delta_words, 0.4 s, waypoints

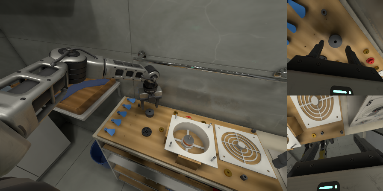R 446 352 100, 0 100 0, 94 0 -35, 110. L 34 436 437, 2 100 6, 99 -3 17, 68. Base. Camera 1322, 0 63 77, 100 0 0

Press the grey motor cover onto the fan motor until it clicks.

R right 0 L right 1 down 18 tipnear 3 tipleft 1
